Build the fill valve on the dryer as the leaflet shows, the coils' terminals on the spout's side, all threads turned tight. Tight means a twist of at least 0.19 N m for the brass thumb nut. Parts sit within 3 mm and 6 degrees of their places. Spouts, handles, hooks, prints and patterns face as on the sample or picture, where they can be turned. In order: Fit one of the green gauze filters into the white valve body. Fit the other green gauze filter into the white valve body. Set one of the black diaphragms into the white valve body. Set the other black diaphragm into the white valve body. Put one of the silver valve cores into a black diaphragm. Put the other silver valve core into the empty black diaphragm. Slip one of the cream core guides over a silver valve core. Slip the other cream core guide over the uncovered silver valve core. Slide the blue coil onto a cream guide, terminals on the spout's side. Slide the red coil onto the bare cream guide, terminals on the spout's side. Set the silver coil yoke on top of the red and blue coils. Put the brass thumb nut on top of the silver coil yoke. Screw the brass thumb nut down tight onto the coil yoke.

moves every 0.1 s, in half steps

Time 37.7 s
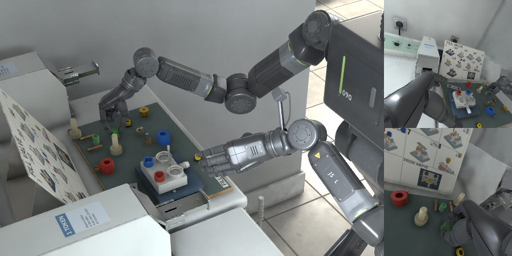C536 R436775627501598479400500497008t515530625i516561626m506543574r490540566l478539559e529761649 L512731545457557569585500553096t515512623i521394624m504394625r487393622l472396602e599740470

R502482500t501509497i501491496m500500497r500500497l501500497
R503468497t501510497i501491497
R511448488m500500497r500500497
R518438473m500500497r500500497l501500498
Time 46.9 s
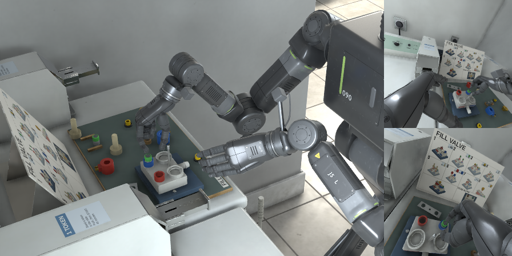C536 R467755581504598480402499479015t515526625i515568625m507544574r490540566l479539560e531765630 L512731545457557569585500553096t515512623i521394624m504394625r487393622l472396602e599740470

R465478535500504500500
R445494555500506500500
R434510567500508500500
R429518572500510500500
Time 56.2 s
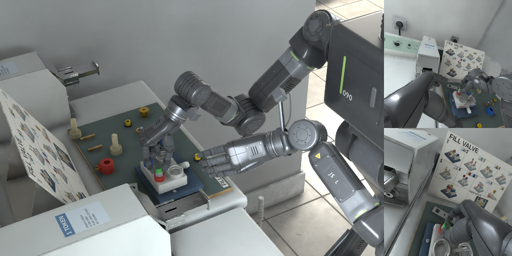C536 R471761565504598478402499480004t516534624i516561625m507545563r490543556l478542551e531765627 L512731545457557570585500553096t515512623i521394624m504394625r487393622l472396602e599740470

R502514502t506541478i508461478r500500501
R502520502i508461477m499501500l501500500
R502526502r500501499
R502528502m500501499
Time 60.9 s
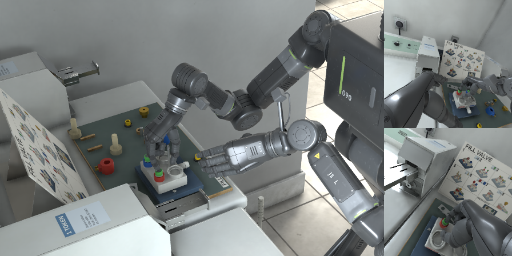C536 R475758567509598482411500455015t515528624i515571627m506544574r490540565l479539559e529764632 L511731545457557570585500553096t515512623i521394624m504394625r487393622l472396602e599740470

Ri500496499
Ri500496499
hold
R502496500i500498500
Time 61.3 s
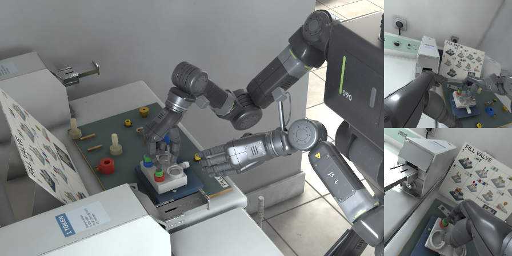C536 R476758568509598482411500455013t515527624i515567626m506543574r490540565l479539559e529764632 L512731545457557569585500553096t515512623i521394624m504394625r487393622l472396602e599740470

R502482500t501503500i501494499
R502464500498500500500t500501501i500498500
R499444506494500499500
R496432520493502496500t500499500
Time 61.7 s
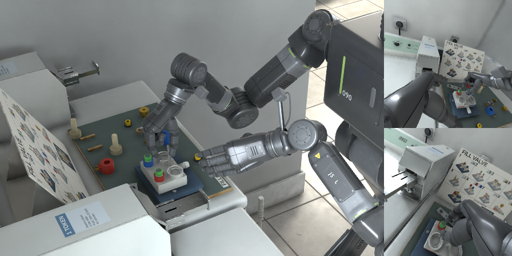C536 R475750568510597480411500455011t515528625i515565626m506543574r490540565l479539559e526761631 L512731545457557570585500553096t515512623i521394624m504394625r487393622l472396602e599740470

R484440546491502494500
R474460572487502493500e483482548
R465494591487502495500e499496580
R463520600485504495500e516508585
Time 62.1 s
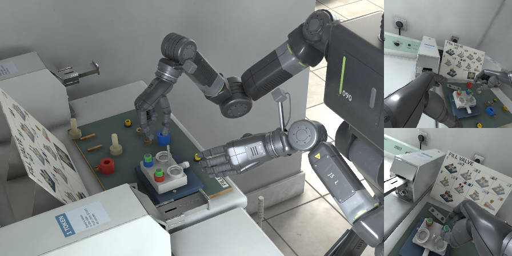C536 R470745582513595471410500456011t515528624i515565626m506543574r490540565l479539559e523757639 L512731545457557570585500553096t515512623i521394624m504394625r487393622l472396602e599740470

R463536600485502493500e528518570
R461540600485502493500
R462540598487502495500
R464540598487504495500
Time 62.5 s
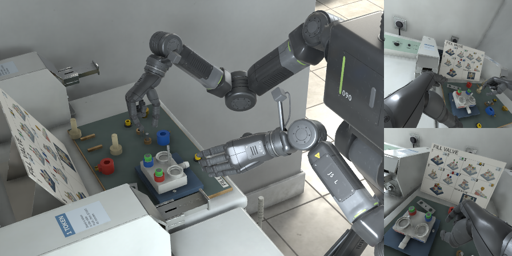C536 R462753603517591461409499458011t515528624i515565626m506543574r490540565l479539559e529760652 L512731545457557569585500553096t515512623i521394624m504394625r487393622l472396602e599740470

R464540597487504493500
R464540598487504493500
R464540598487502495500
R464538597487502495500
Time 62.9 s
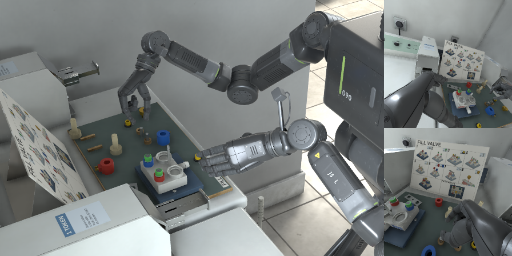C536 R454761622521585452409499460011t515528624i515565626m506543574r490540565l479539559e532760660 L512731545457557569585500553096t515512623i521394624m504394625r487393622l472396602e599740470

R464538597487504493500
R464538597487504493500
R465536591487504495500
R469534583489502495500
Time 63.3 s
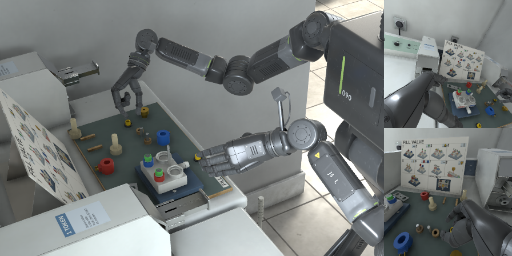C536 R446769641523579443408500462011t515528624i515565626m506543574r490540565l479539559e530755666 L512731545457557569585500553096t515512623i521394624m504394625r487393622l472396602e599740470

R477524565493502496500
R487516540497502497500
R494506519498502500500
R499500506
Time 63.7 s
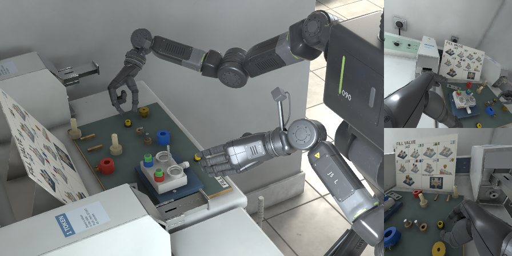C536 R443772649524577440407500463011t515528624i515565626m506543574r490540565l479539559e527750668 L512731545457557569585500553096t515512623i521394624m504394625r487393622l472396602e599740470

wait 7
R504496499
hold
hold
hold
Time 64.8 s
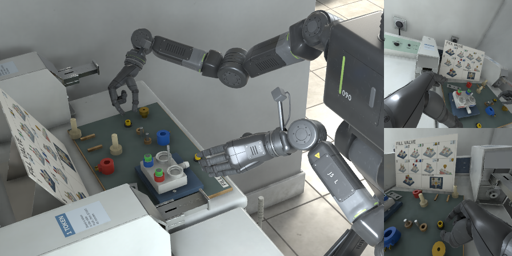C536 R444772649524577441407500463011t515528624i515565626m506543574r490540565l479539559e527750668 L512731545457557569585500553096t515512623i521394624m504394625r487393622l472396602e599740470

R501500488
R499506477
R499512469
R501514469
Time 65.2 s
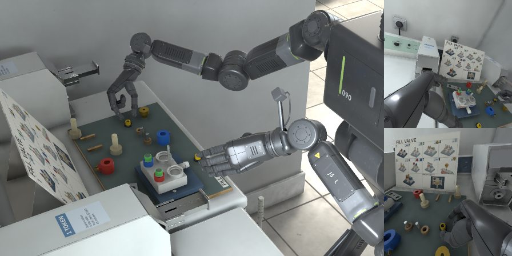C536 R443775645524577441407500463011t515528624i515565626m506543574r490540565l479539559e527751666 L512731545457557569585500553096t515512623i521394624m504394625r487393622l472396602e599740470

R504514474
R506512483
hold
R503500497
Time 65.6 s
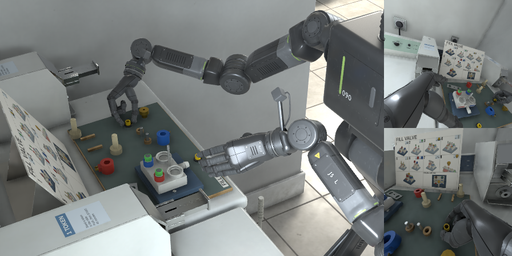C536 R443777642524577441407500463011t515528624i515565626m506543574r490540565l479539559e528753665 L512731545457557569585500553096t515512623i521394624m504394625r487393622l472396602e599740470

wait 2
Rt500505500i501494500
R502498498
R502500500t500505500i501493500
Rt500504500i501494500
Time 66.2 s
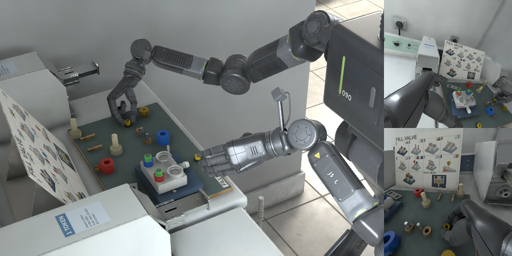C536 R443777642524577441407500463004t515532624i516560626m506543574r490540565l479539559e528753664 L512731545457557569585500553096t515512623i521394624m504394625r487393622l472396602e599740470

R504500501t500501500i500497499
R504500499t500505498i501494497m500500499r500500499l500500499
Rt500507498i501493497m500500497r500500497l501500497
R502494498t500508498i501493498
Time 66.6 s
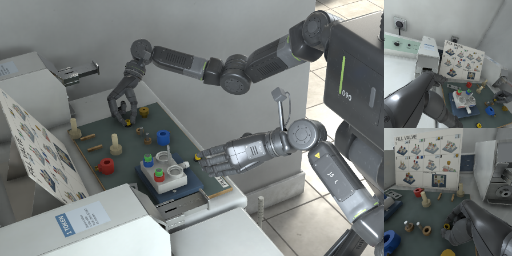C536 R443778642524577441407500463002t516533624i516557625m506544573r490540564l479539558e528754664 L512731545457557569585500553096t515512623i521394624m504394625r487393622l472396602e599740470

R502480498m500500497r500500497
R505462497500502500500m500500497r500500497l500500498
R512442482500510500500i501493498m500500497l500500498
R525434462500516500500m500500497r500500497l500500498e525530489
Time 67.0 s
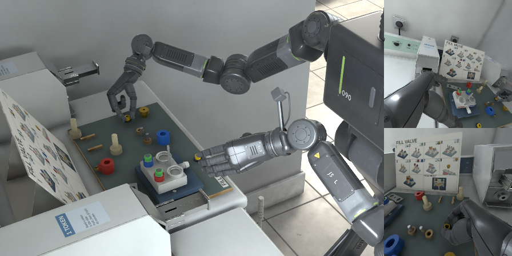C536 R444771640522577440406500465002t515534624i516557625m507544569r490540561l479539555e529754665 L511731545457557569585500553096t515512623i521394624m504394625r487393622l472396602e599740470

R541446433500520500500m500500497l500501498e538550476
R552466413500522500500
R559478400498524500500t501507498m500500497r499501499l500501498
R559480398498524500500
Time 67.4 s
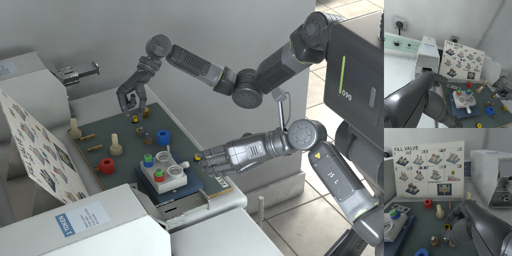C536 R452764625513577438402500480002t515534624i516557625m507544566r490541559l479540553e538765659 L512731545457557569585500553096t515512623i521394624m504394625r487393622l472396602e599740470

R559480400500524500500
R559480398500524500500m500501499r500501499l500501499e541540446
R559480398500522500500e536536438
R559482400500522500500
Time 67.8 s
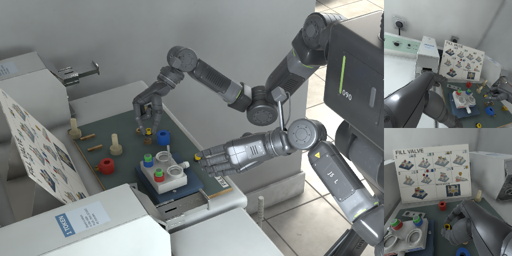C536 R464760604502577436400500497002t515534624i516557625m507545564r490542558l478541552e546774648 L512731545457557569585500553096t515512623i521394624m504394625r487393622l472396602e599740470

R556484404500522500500
R550486415498520500500
R536502438498514500500
R520514467500510500500e523510491
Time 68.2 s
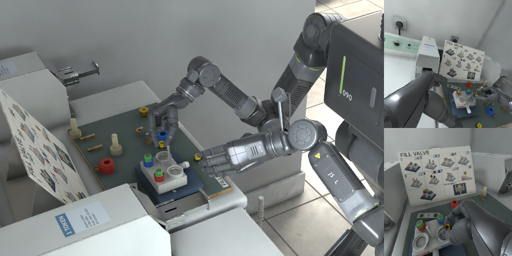C536 R473758587493577436401500511002t515534624i516557625m507545564r490542557l478541552e552778637 L512731545457557570585500553096t515512623i521394624m504394625r487393622l472396602e599740470

R508516490e511504517
R502506498e499500524
Re497498516
hold
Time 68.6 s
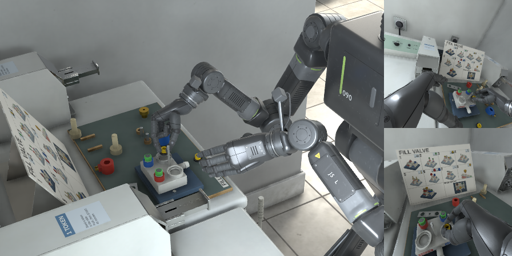C536 R474761586491577437401500513002t515534624i516557625m507545564r490542557l478541552e553778640 L512731545457557569585500553096t515512623i521394624m504394625r487393622l472396602e599740470

hold
hold
hold
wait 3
R502500502
